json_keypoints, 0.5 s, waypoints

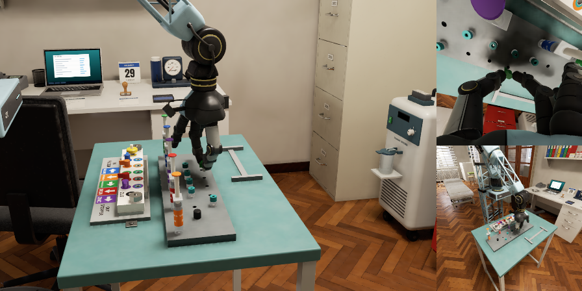R 635 -242 69, -1 6 -100, -22 97 6, 11, tips 0 -18 176, 30 113 167, 0 16 178, -30 111 167. Camera 395 -1228 466, 25 91 -34, 96 -27 -1
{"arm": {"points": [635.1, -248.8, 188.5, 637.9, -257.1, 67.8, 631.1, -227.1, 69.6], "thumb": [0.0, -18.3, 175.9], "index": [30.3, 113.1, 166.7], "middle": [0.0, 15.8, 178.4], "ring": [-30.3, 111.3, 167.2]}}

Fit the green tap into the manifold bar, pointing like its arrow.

{"arm": {"points": [578.4, -236.2, 288.3, 580.3, -239.5, 168.0, 575.6, -220.1, 169.0], "thumb": [0.0, -13.7, 174.2], "index": [30.3, 108.3, 169.4], "middle": [0.0, 9.3, 175.8], "ring": [-30.3, 108.2, 169.4]}}
